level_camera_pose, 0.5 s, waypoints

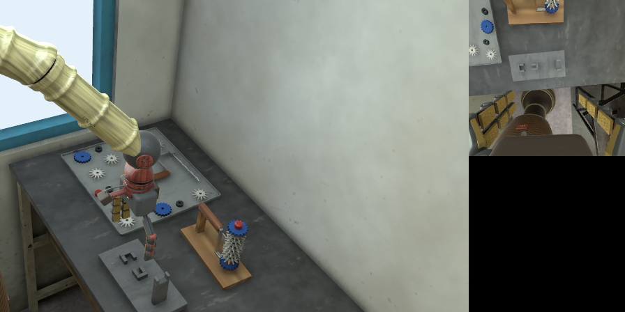R -70 1038 941, 0 100 0, 57 0 -82, 132. Base. Camera 1295, 11 62 78, 99 -17 0
R483759485500600500557500418132 B500500500

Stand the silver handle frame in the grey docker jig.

R482759485500600500557500418132 B591563501
